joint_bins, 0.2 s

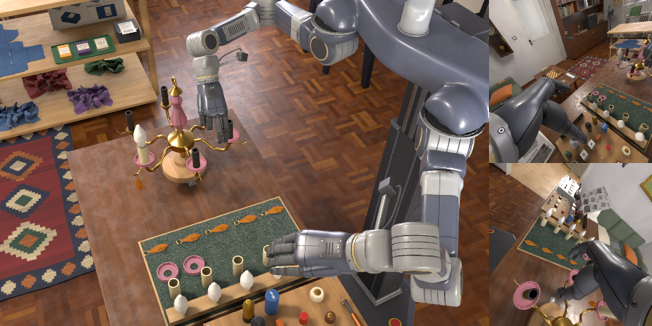R joints 79 83 -86 102 114 -74 -56, 398 -258 242, -1 0 -100, 24 97 0, 70, tips 15 5 124, 24 89 125, 6 89 125, -10 40 66, -22 39 60. L joints 50 71 -19 79 84 -111 -6, 486 309 432, -7 -41 -91, -85 50 -16, 96, tips 15 12 123, 21 -106 124, 4 -106 125, -13 -107 122, -28 -104 102. Torso joints 647. Base. Camera 830 738 1217, -32 -62 -72, -89 45 0

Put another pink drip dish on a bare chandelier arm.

106 131 119 133 110 159 169 187 128 128 128 128 128 128 128 128 128 128 128 128 128 128 128 128 129 128 128 128 128 128 255 128 128 128 128 128 128 128 128 128 128 128 128 128 128 128 127 128 128 128
